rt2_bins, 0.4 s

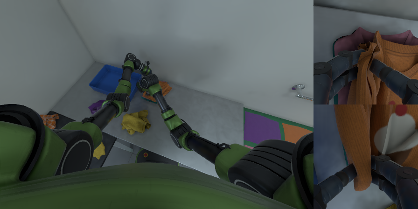R 568 134 77, 20 -6 -98, -30 -95 -1, 4, tips 0 -17 145, 12 4 147, -12 6 147. L 709 102 76, 13 -36 -92, -28 -91 32, 3, tips 0 12 145, 12 -7 147, -12 -10 145. Base. Head 5 62. Camera 99 7 784, 46 4 -88, 9 -100 0

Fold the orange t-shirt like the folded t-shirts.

0 128 128 128 128 128 128 255 128 128 128 128 128 128 128 128 128 128 128 127 128 128 128 255 128 128 128 128 128 128 128 128 128 128 128 128 128 128
